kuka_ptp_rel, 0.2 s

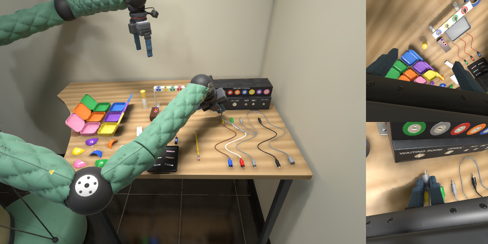R joints 57 45 -47 79 54 -65 144, 1020 -432 45, 60 10 -80, 71 -52 47, 13. L joints 100 12 -86 81 99 -97 70, 813 -140 285, 0 0 -100, 0 -100 0, 110. Torso joints 567. Camera 472 -1019 573, 41 69 -60, 84 -54 -5

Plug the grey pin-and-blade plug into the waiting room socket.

R: PTP_REL {A1 0.14, A2 -0.94, A3 0.03, A4 -0.55, A5 -0.49, A6 0.28, A7 0.25}
R: GRIP(3.6)
